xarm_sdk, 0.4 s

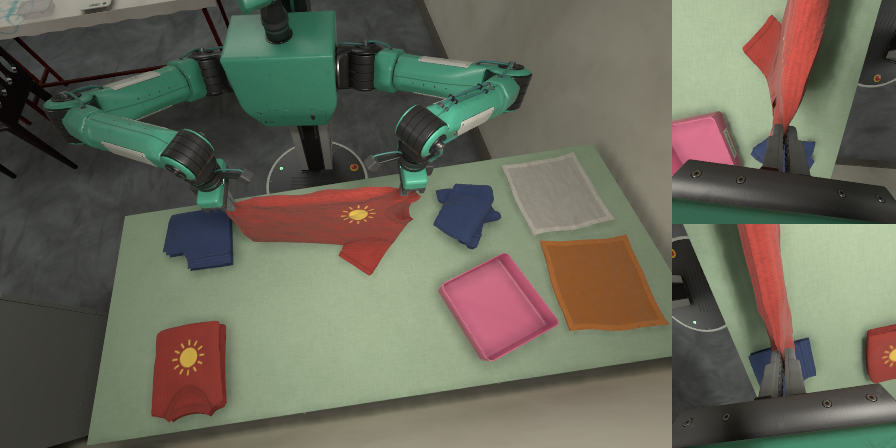R 552 -92 296, -1 0 -100, 100 9 -1, 4. L 512 340 297, 0 0 -100, -100 -8 0, 4. Base. Camera 892 224 947, -40 -7 -91, -3 100 -6
right.set_servo_cartesian([552.3, -92.4, 296.0, -179.4, 0.2, 95.2])
right.set_gripper_position(30)
left.set_servo_cartesian([512.3, 340.3, 297.3, 180.0, -0.2, -85.3])
left.set_gripper_position(31)
base.move(0.0, 0.0, 0.0)

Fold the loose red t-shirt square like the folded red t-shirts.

right.set_servo_cartesian([539.8, -92.3, 355.8, -179.3, 0.3, 95.2])
right.set_gripper_position(0)
left.set_servo_cartesian([499.0, 339.7, 358.2, 180.0, 0.1, -85.3])
left.set_gripper_position(30)
